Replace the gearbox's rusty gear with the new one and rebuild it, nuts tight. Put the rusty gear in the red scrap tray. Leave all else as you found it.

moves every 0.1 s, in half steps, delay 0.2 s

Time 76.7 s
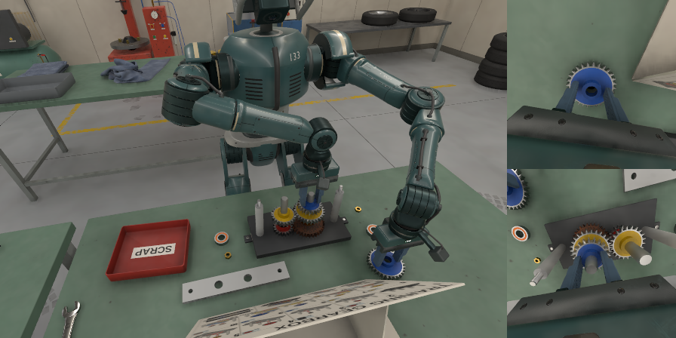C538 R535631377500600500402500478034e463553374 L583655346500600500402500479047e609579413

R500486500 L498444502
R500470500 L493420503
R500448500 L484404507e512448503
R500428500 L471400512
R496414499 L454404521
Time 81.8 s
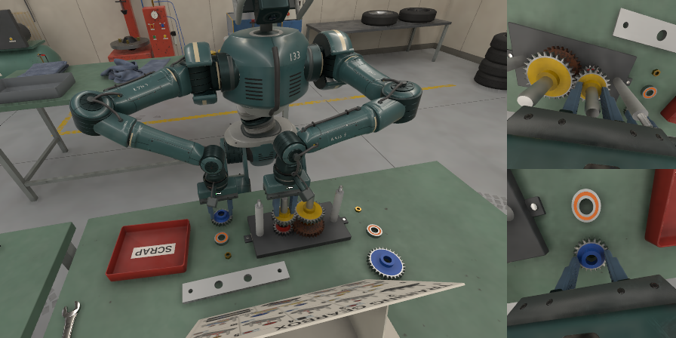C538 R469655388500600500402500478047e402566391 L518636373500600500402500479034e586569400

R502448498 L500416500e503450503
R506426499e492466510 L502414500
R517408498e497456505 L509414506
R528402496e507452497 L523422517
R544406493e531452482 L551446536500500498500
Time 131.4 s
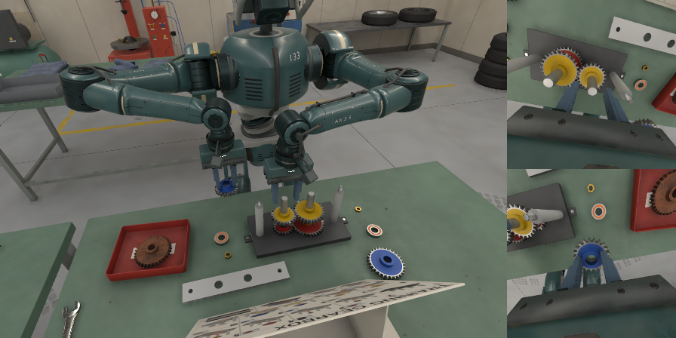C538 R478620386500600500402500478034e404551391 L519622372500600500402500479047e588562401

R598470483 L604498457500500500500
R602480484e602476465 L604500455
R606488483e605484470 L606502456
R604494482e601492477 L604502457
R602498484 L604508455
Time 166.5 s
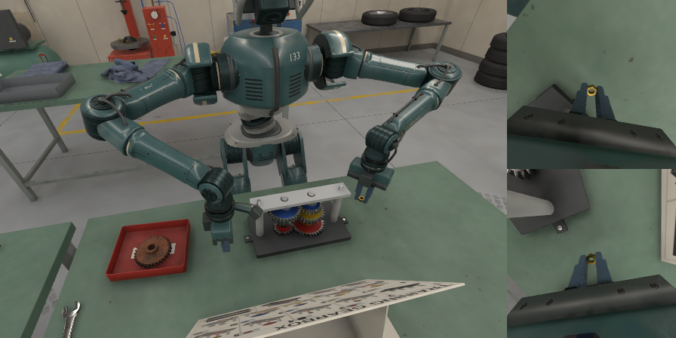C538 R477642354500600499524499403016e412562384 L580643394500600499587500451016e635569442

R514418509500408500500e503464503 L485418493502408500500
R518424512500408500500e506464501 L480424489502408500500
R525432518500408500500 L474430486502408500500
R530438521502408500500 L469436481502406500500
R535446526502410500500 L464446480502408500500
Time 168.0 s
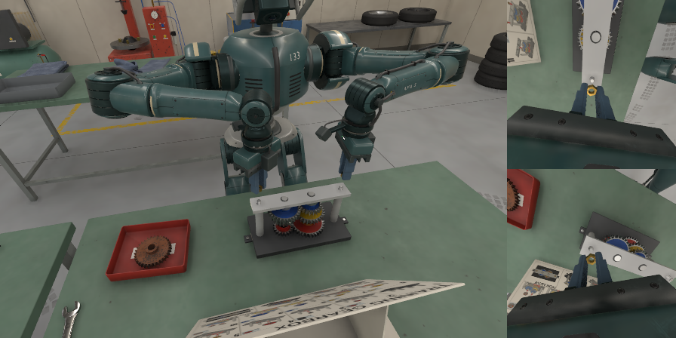C538 R499612370500600500566500575016e425551379 L557612381500600500491500600016e620555421

hold
R498510498 L502510500
R498520498 L502520502
R498532498 L500530502
R500536498 L500536502
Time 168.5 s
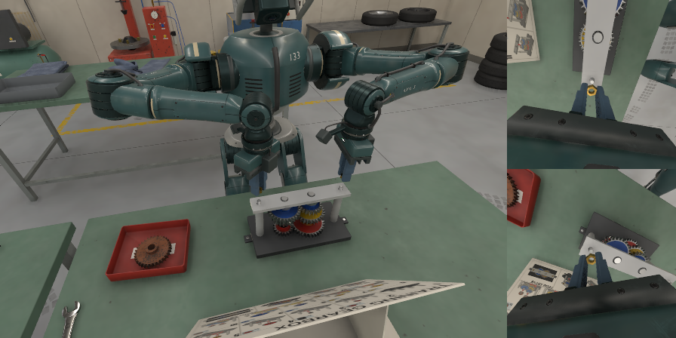C538 R499613370500600500566500575016e425552379 L557613381500600500490500600016e620555421

R500530498 L500530502
R500520500 L500520500
R500510498 L500510498
L501504496
R502506498 L502502498
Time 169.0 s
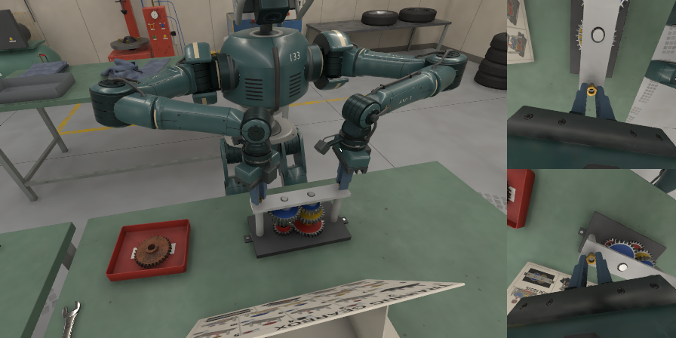C538 R499620369500600500566500575016e425555378 L557620381500600500490500600016e620559421

R504506501 L504500501
R503506503 L503500503
R499508506 L501502504
R497508505 L499502504
R495508503 L497502503
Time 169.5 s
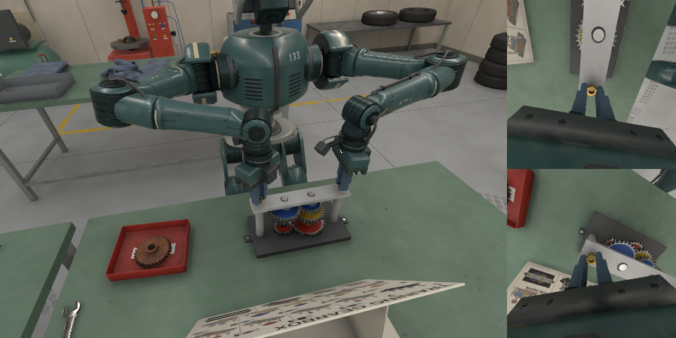C538 R499620369500600500566500575016e426555378 L557621381500600500490500600016e620559421

R497504497 L498502500
R497498495 L498500498500500500500
R499500494 L501500496
R501500494 L503502497
R501504494 L502504498
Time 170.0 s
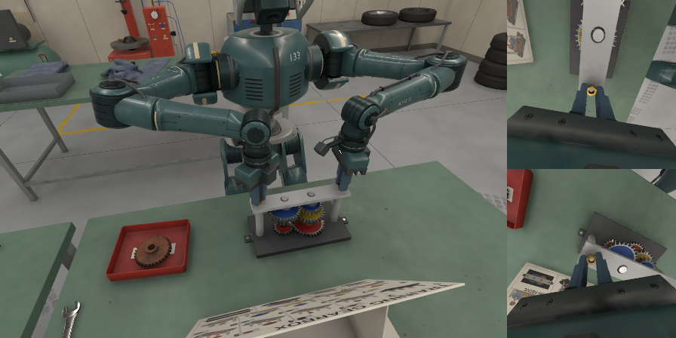C538 R499621370500600500566500575016e425556378 L557621382500600500490500600016e620560420

R500506498 L502506502
L500506500
hold
hold
R500506498500524500500 L502504500500524500500
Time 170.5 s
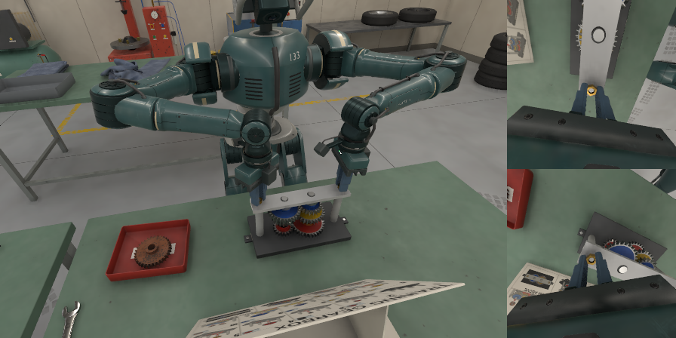C538 R499621370500600500566500575016e425556378 L557622381500600500490500600016e620560421

R500506498500552500500 L502504500500552500500e498496500
R500506498500580500500e502494500 L502504500500580500500
R500506498500600500500 L502504500500598500500
R498506498500612502500 L502504500498610500500
R498506498500614502500 L502504500498614500500
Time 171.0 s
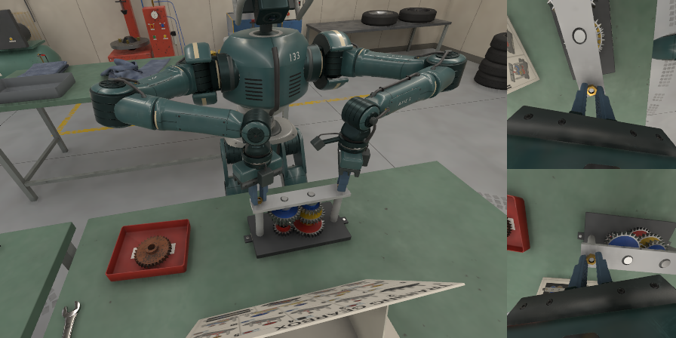C538 R499621370500600500590500543016e425556378 L557622381500600500531500595016e620559421

R498506498500612500500e502492500 L502502500498612500500e502502502
R498504498500610500500 L502502500498610500500
R498504498500612502500 L502502500498612500500
R498504498500612502500 L502502500498612500500e500502500
R498504498500612502500 L502502500498612500500
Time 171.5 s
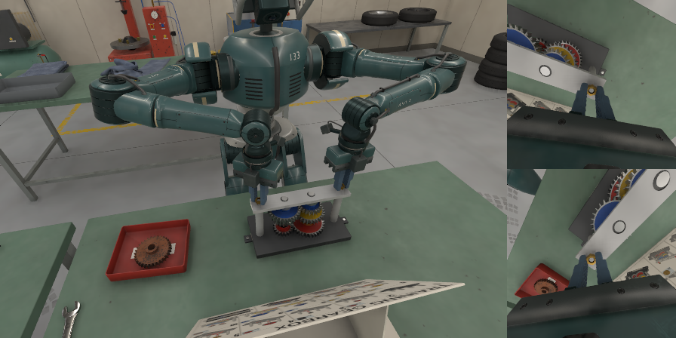C538 R499621370501600500579500439016e426554378 L557622381500600500599500516016e620561421

R498504498500612502500 L502502500498612500500
R498504498500612502500e502492500 L502502500498612500500e498500502
R498504500500612502500 L502502500498612500500
R498504500500612502500 L502502500498610500500
R498502500500614502500e502490500 L502502500498612500500
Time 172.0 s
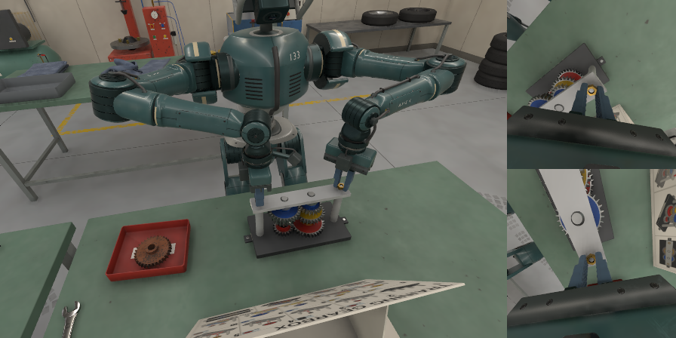C538 R499621370501600500501500400016e426552379 L557622381500600500574500432016e620561421

R498502500500610502500 L502502500498612500500
R498502500500610502500 L502500500498612500500e500500500
R498502500500612502500 L502500500496612499500
R498502502500612500500e503488503 L502500500496612499500
R498502502500610500500 L502500500498610500500e500498500
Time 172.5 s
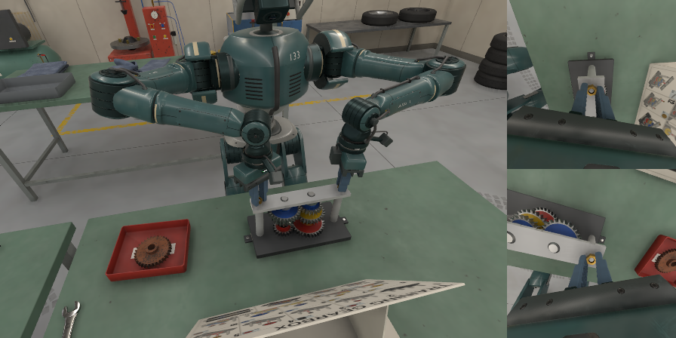C538 R499621369501600500416500446016e426550379 L557622381500600501482501402016e620562421

R498502502502610502500 L502500500498610500500
R498502502502612500500 L502500500496612499500
R500500502500612500500 L502500500496612499500
R500500502500610502500 L502500500498610500500e498494500
R500500502500606500500e505486503 L502500500498608500500
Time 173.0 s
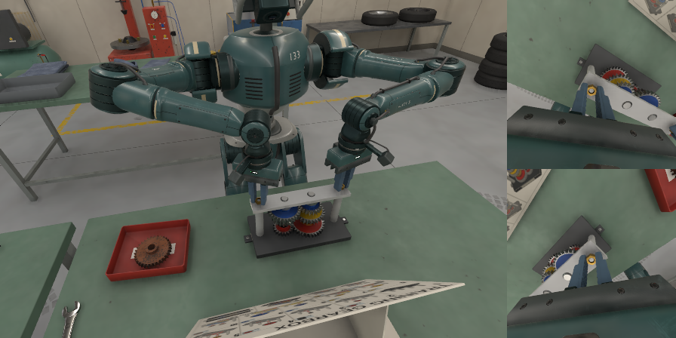C538 R499621369501600500409501542016e427548379 L557622381500600500408500461016e620563421

R500500502500590500500 L502500500498592500500
R500500500502568500510 L502500500498568500510
R500500500502540500500 L502500500498540500500
hold
hold
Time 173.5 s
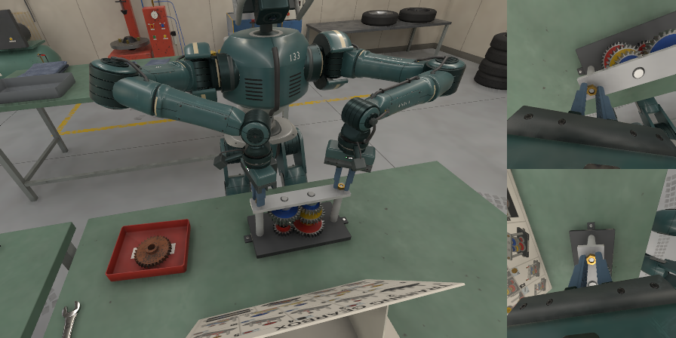C538 R499621369500600500466500594020e428545380 L557622381500600500408500538022e620562421

R500500500500496500500 L498500500500496500500
R500500500500476500500 L498500500500476500500
R500500500500450500500 L500500500502450500500
R500500500500420500500 L500500500502422500500
R500500500500400500500e496506499 L500500500502402500500
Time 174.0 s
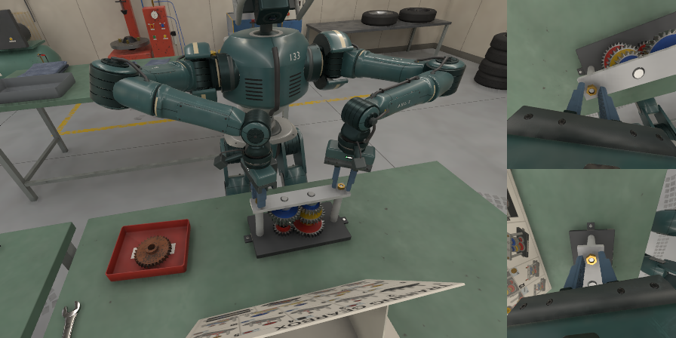C538 R499621370500600500457500590026e428545380 L557622381500600500405500530026e620562421

R500500500500392500500 L500500500502392500500
R500500500500392500500 L500500500502390500500e498490500
R500500500500390500500 L500500500502390500500
R500500500500390500500e496506499 L500498500502390500500
R500500500500390500500 L500498500502390500500
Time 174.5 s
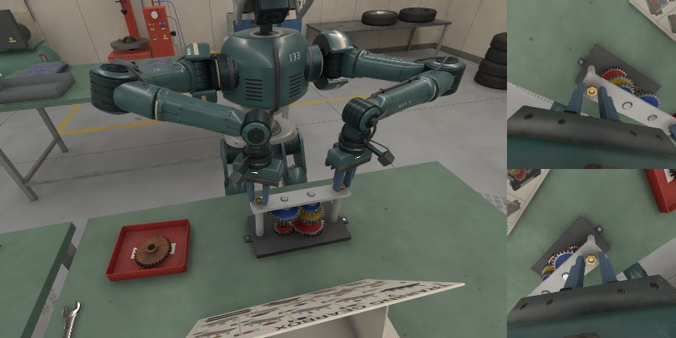C538 R499622370500600500402500522026e427548379 L557622381500600500418500443026e620562421

R500500500500390500500 L500500500502390498500
R500500500502388498500 L500502500502388498500
R500500500502388498500e498506500 L500500500502388500500
R500502500500390500500 L500500500502390500500
R500500500498390500500 L500500500502390500500e500494500
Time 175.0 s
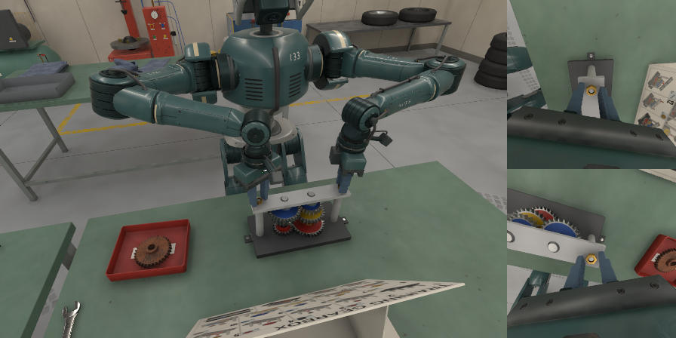C538 R499621370500600501429501430026e426551379 L557622381500600500503500400026e620562421

R500500500500390500500 L500502500502390500500
R500500500500390500500 L500500500502390500500
R500500500500390500500 L500500500502390500500
R500500500500390500500 L500500500502392500500e498492500
R500500500502388500500e498506500 L500500500502388500500
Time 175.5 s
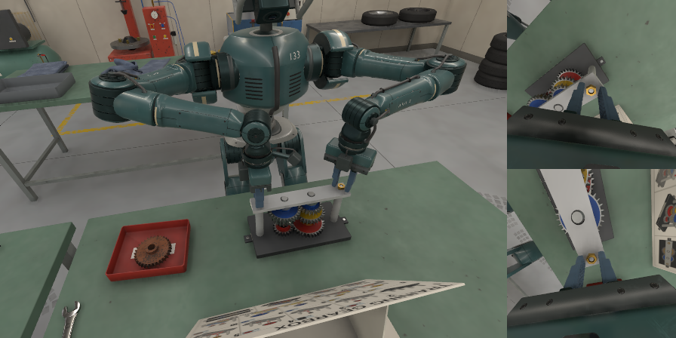C538 R499621370500600500521500402026e426552379 L557622381500600500586500448026e620561421

R500500500502390500500 L500500500502390500500
R500500500500390500500 L500500500502388498500
R500500500500390500500e500502500 L500500500502390498500
R500500500500390500500 L500500500502390500500
R500500500500390500500 L500500500502390500500
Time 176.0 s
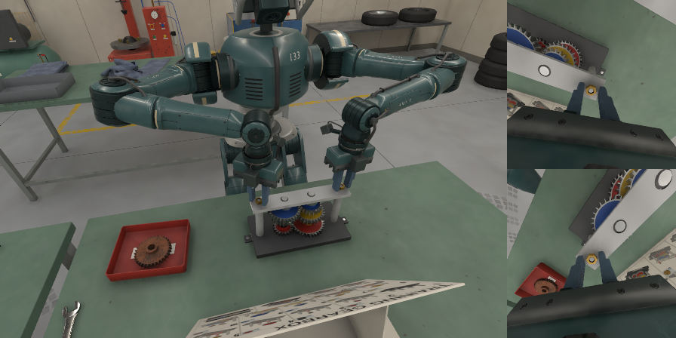C538 R499621370500600500593500465026e425555378 L557622381500600500590500544026e620560421

R500500500502390500500 L500500500502390500500e498492500
R500500500502392500500 L500500500500394500500
R500500500500408500500e500500500 L500500500500408500500
R500500500500432500500 L500500500500430500500
R500500500500462500500 L500500500502462500500
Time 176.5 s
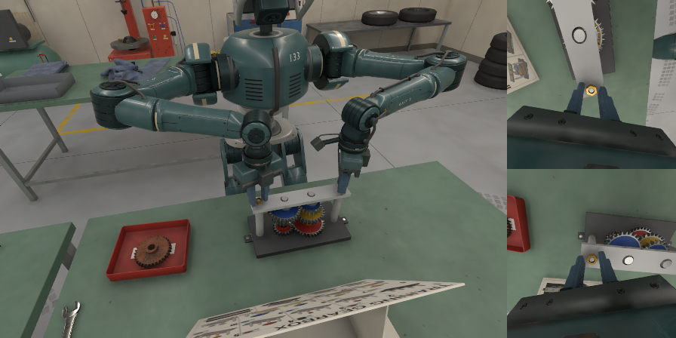C538 R499621370500600500582500558026e425556378 L557622381500600500514500599026e620559421

L500500500500486500500
L500500500500498500500
R500500500500500500500
hold
R500500500500500500483 L500500500500500500483
hold
